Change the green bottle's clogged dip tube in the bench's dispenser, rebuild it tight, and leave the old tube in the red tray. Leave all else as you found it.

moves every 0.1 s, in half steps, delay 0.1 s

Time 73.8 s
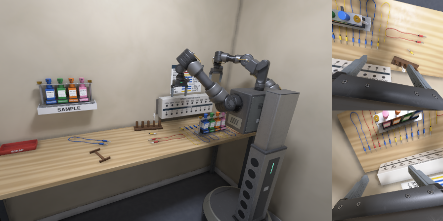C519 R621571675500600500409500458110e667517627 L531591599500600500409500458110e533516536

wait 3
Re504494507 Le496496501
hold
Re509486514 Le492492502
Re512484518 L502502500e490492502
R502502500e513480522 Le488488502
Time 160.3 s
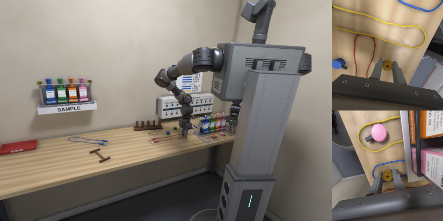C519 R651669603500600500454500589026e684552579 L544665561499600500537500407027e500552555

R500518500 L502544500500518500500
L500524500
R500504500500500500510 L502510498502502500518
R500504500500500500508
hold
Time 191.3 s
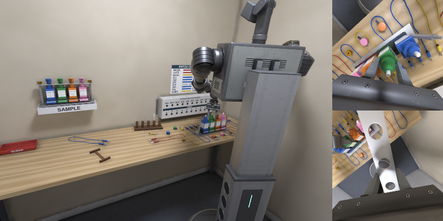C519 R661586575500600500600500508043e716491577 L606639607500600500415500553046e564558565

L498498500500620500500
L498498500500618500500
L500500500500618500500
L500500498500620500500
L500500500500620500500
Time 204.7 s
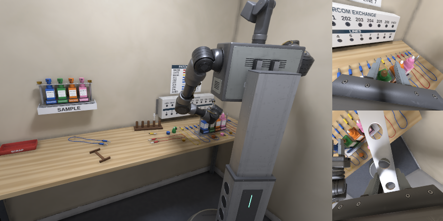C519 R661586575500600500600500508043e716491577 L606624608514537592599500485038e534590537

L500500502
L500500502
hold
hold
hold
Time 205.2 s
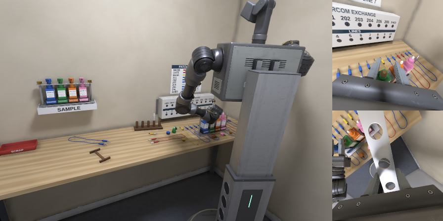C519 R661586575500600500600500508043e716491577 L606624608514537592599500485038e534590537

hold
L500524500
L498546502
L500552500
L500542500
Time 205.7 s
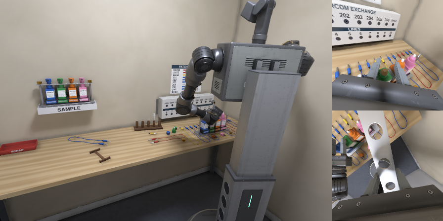C519 R661586575500600500600500508043e716491577 L606630609514537592599500485038e535591535

L500524498
hold
L500500500
L500500500500500500462
hold
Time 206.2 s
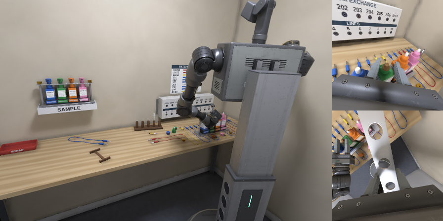C519 R661586575500600500600500508043e716491577 L606634609514537592599500485037e536592534

hold
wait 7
L500498498
hold
hold
hold
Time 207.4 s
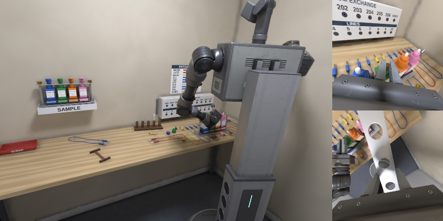C519 R661586575500600500600500508043e716491577 L606634608514537592599500485010e536592534

L498470500
L498438500500504500500
L500414500500516500500e448464537
L500412500500528500500e419448543
L500408500500538500500e399432545
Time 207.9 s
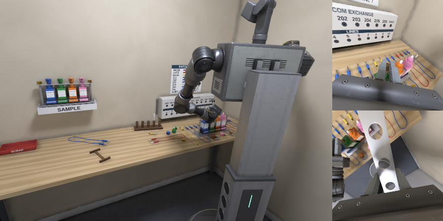C519 R662586575500600500600500508043e716491577 L606620608522537590597500476010e527586540

L500406500500544500500e390420543
L502402500502546498500e392406542
L499408496498546500500
L484424483487538507500
L463448469475526515500
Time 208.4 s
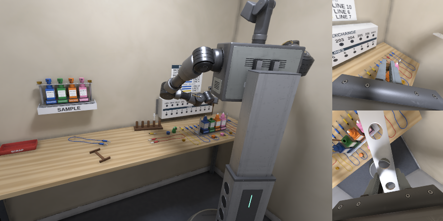C519 R661586575500600500600500508043e716491577 L605598607552539576583500444010e503564549

L442476455466510523500e444364546
L430500449461498528500e474360554
L421512445455492532500
L413514442452488534500
L406514440450486537500
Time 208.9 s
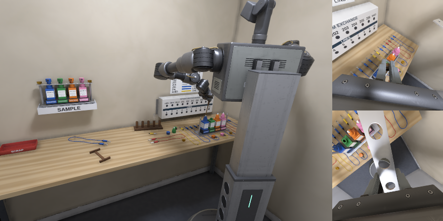C519 R661586575500600500600500508043e716491577 L590596595542571557582498442010e497533561

L409512443452486536500
L422508451457488531500
L450504467471492520500
L476502484
hold
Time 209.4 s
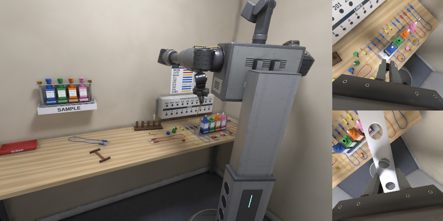C519 R661586575500600500600500508043e716491577 L575597584522590537586500449010e501516566

hold
hold
L500500500 B500500498
B500500493
B500500485
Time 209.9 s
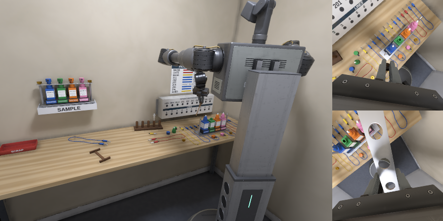C519 R662586574500600500600500507043e717491576 L575597585522591536586500449010e502516567

B500500476
R502494500 L504494499 B500500468
R504494499 B500500460
L504496499 B500500453
B500500447
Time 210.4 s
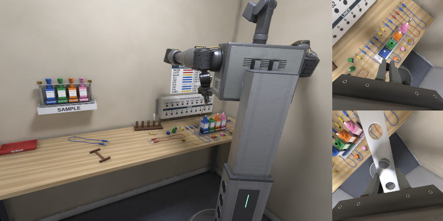C519 R675585568500600500600500494043e729490562 L590597589527591533579500438010e515515580

B500500441
B500500436
R502498498 B500500430
B500500426
B500500422
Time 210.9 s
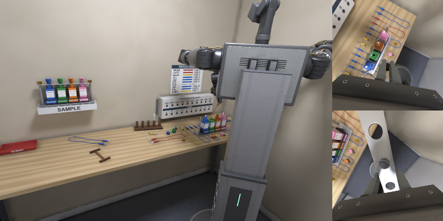C519 R697585550500600500595500470043e748490531 L620597591534591526561500421010e545515601

L502498498 B500500420
B500500418
B500500417
L500500500 B500500416
B500500417
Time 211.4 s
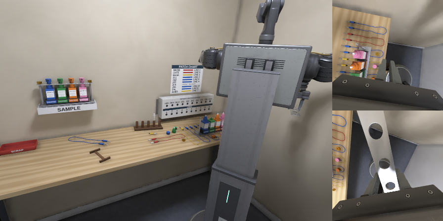C519 R717585521500600500582500442043e760490487 L656597583540591514534500406010e588515616

L500500498 B500500417
B500500419
B500500423
B500500426
B500500431
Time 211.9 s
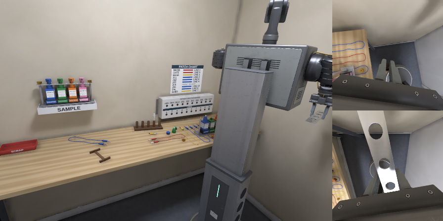C519 R727585488500600500561500421043e759490444 L688597566542591502505500400010e632515617

B500500435
B500500441
B500500447
L498500502 B500500453
R498500502 Le500492500 B500500461
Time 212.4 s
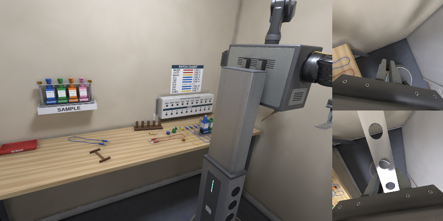C519 R728585463500600500543500410043e750490413 L706597548542591493484500401010e663515609

B500500468
L498498502 B500500476
R498498502 L496500503 B500500484
R498502502 L496504503 B500500493
B498500498
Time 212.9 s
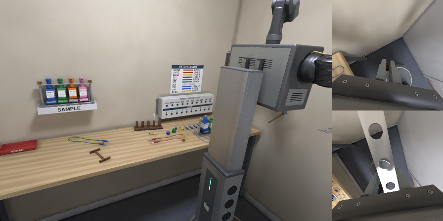C519 R727586454500600500536500407043e745491403 L712597540541591490476500403010e674514605

B492500500
B485500500
B478500500
R493496497 B471500500
B464500499
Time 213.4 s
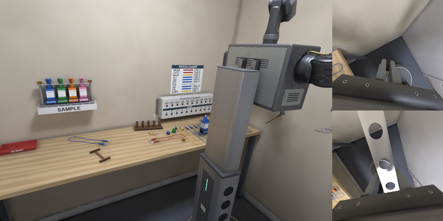C519 R719586452500600500536500407043e736491400 L704598537541591489476500403010e665515602

B458500499
B453500499
B448500499
B443500499
B439500499
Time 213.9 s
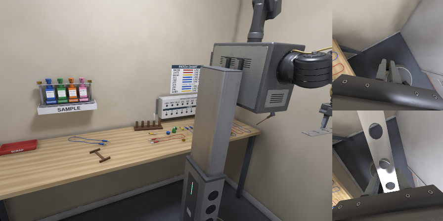C519 R695586442500600500535500406043e712491390 L680598528541591489475500403010e641515592

B435500498
B432500498
L498500500 B429500498
B428500498
B427500498
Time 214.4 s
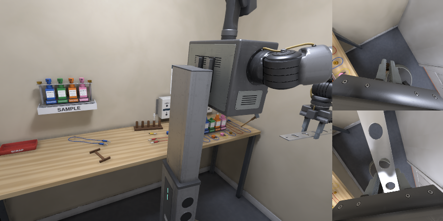C519 R659586428500600500535500406043e677491377 L645597514541591489475500403010e607515579

B426500498
B428500499
B429500499
B430500498
B432500498
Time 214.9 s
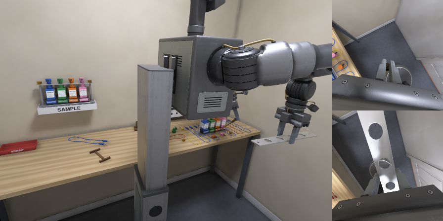C519 R623586414500600500534500406043e640491362 L609597500541591489474500403010e572515565

B436500498
B440500499
B445500499
B449500499
B454500499
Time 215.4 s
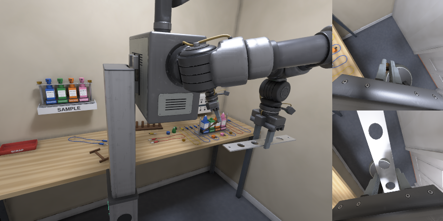C519 R593586403500600500534500406043e610491351 L579597489541590489474500403010e542515554

B461500499
B467500499
B474500499
B480500500
B488500500
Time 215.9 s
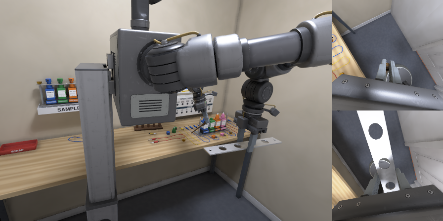C519 R577586397500600500533500406043e594491345 L564597483541590489474500404010e527515549

hold
B499500504
B500500510
B500500518
B500500526
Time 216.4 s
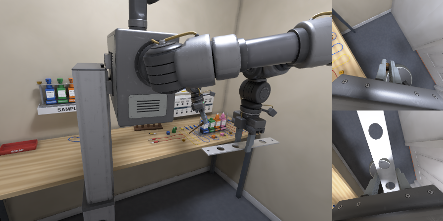C519 R577586399500600500536500407043e594491348 L562598485541591490476500403010e523515550

R496492503 L496494503 B500500533
R496492503 L496494503 B500500540
R498496502500498500500 B500500546
B500500552
B500500558
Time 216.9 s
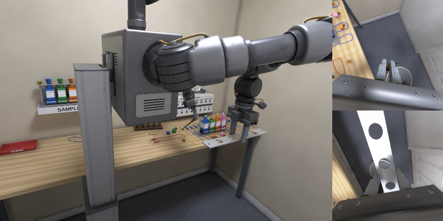C519 R578586417500600500551500414043e603491369 L549597499542591496491500400010e501514557

B500500563
L496500501 B500500568
R498496502 B500500572
R498498502 L496500501 B500500576
B500500579
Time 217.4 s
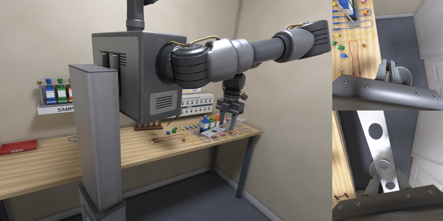C519 R573585447500600500571500430043e610490407 L524597519542591507517500402010e463514562

B500500581
L498498500 B500500583
B500500585
B500500585
B500500585
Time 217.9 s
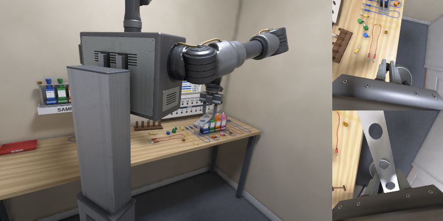C519 R558586479500600500589500455043e606491452 L489597533538591520547500412010e417514555

B500500584
B500500582
B500500579
B500500577
B500500573
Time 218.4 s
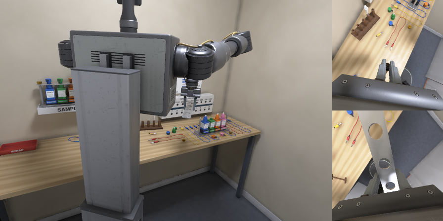C519 R534585505500600500599500484043e588491494 L452597535530591530571500430010e377514535

B500500568
L502500500 B500500565
B500500559
B500500552
R502498498 B500500545
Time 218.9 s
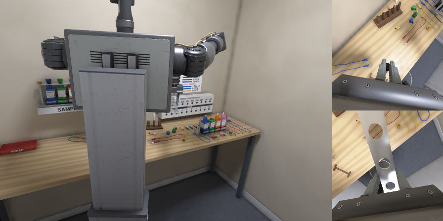C519 R511585519500600500600500507043e566491520 L425597529522591536586500448010e352514511

B500500539
B500500533
B500500526
R502498500 L502500500 B500500519
B500500511
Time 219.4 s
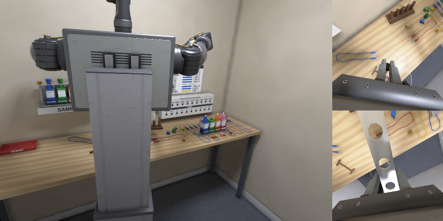C519 R499585523500600500598500519043e554490531 L412597524518590539591500458010e342514498

R504504499 L504504501
hold
hold
hold
hold
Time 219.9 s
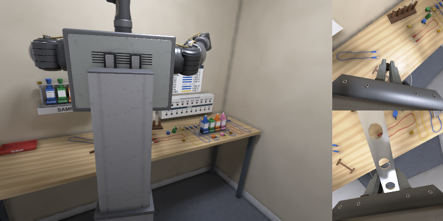C519 R499586524500600500598500519043e553491532 L412598524518591539591500459010e341515498

hold
L462496495498506511500
L425496493494512522500
L394498491492516530500
L378500490493518536500
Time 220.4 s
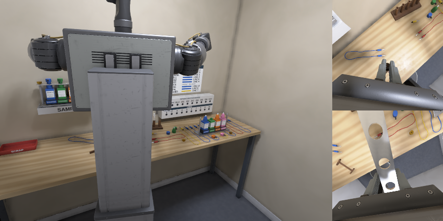C519 R499586524500600500598500519043e553491532 L400597523509593535588509453010e336512494

L371500490495522538500e460468465
L370502492496524540500e464458464
L374506493499522537500e464468464
L376512493501522536500e459490459
L376522493503522532500e451514451
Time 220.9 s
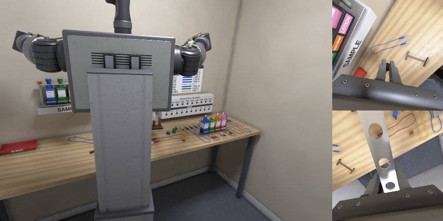C519 R499586524500600500598500519043e553491532 L369598521486593534570533437010e326505484

L380536492504520528500e442536436
L384546493505516524500e442548424
L389554494504516522500
L395562495504514518500
L399566496505512515500
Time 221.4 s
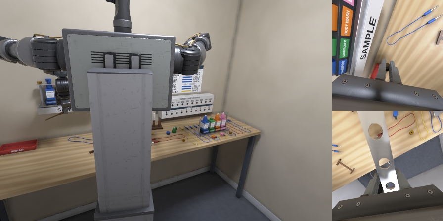C519 R499586523500600500598500519043e553491532 L341610519473588539552547429010e313516466

L401566496505512513500
L399566496505512513500e471534428
L401566496507512513500e480528441
L399568494507512513500e485534446
L401566496507514513500
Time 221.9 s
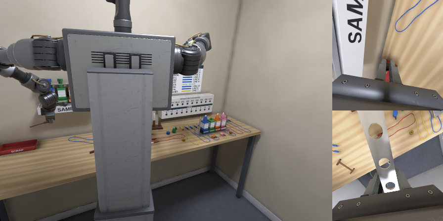C519 R499586523500600500598500519043e553491532 L315627518466583544539555426010e307525450

L403566497507514513500
L403566497507514513500
L404566499509514513500
L408564498509512513500
L418556498506512511500
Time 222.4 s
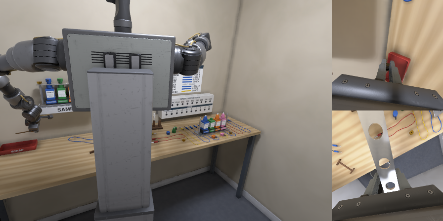C519 R499586523500600500598500519043e553491532 L291643516462577552524562426010e308535447

L451536500
L482514504502504502500
hold
L504498501
hold
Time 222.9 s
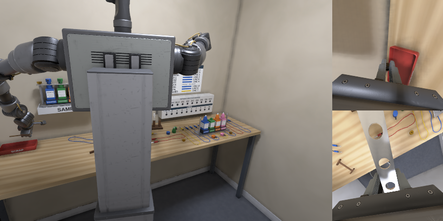C519 R499586524500600500598500519043e553491532 L284648516462575555520564426010e309539448

L491506498500490500500
L474518493500472500500
L470534492500466500500
L476548493500474500500
L489556496500486500500
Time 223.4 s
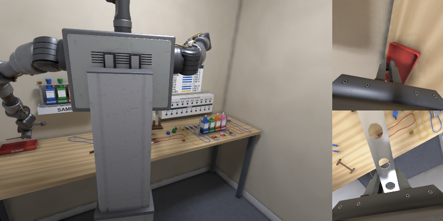C519 R499586523500600500598500519043e553491532 L279654515453575547533564431010e312545452

L497560496
L500552498
L500540500
L500524500
L502512500
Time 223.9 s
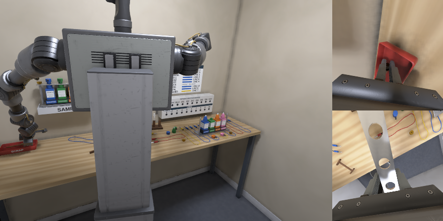C519 R499586523500600500598500519043e553491532 L279665515452575546534564431010e319555455

L502502500500500500513
hold
L500500498
hold
hold
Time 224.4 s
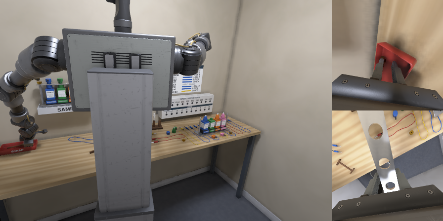C519 R499586523500600500598500519043e553491532 L279666514452575546534564431023e319556455

hold
L500498500
L500492500
L500472500
L500454500
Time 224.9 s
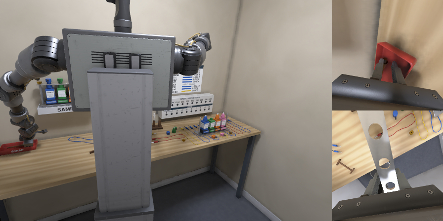C519 R499586524500600500598500519043e553491532 L279664515452575546534564431023e318554455

L500440500
L500440500
L500440500
L500448500
L500468500e489472494
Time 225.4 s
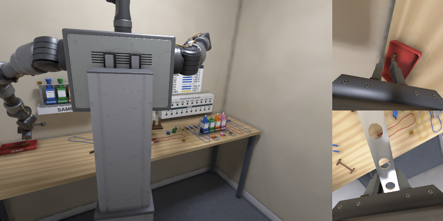C519 R499586523500600500598500519043e553491532 L279650515452575546534564431023e311541450

hold
hold
hold
L500462500499496496515
L502422498498492490500
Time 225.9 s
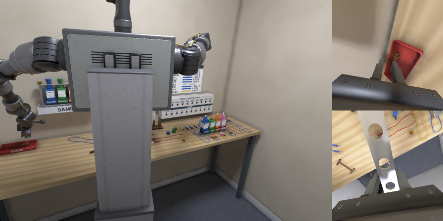C519 R499586524500600500598500519043e553491532 L279646515453575545535564431023e310538449

L501392496497488484500
L503386495496488482500
L502380498496488482500
L502380500496488482500
L504380499496488480500
